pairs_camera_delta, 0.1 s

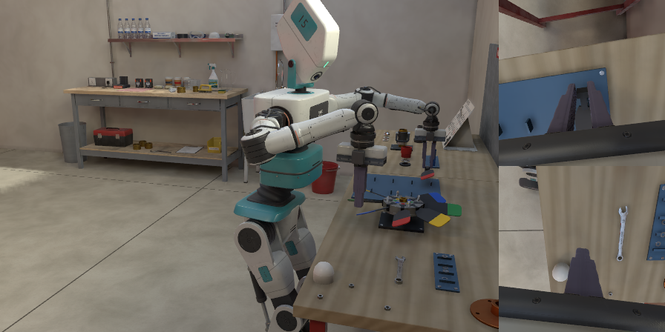R 311 103 1403, 0 97 26, 89 12 -45, 0. L 809 -3 2244, 1 97 26, 95 7 -32, 20. Base. Camera 651, -1 -97 -26

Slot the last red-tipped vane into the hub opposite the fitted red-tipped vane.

R: position x=+0 y=+0 z=+0 rotation rx=+0.0 ry=+0.0 rz=+0.0 grip=+1 | L: position x=-11 y=-37 z=-31 rotation rx=+0.1 ry=+7.1 rz=+2.4 grip=-20 | base forward=+0 left=+0 turn_left=+0.0
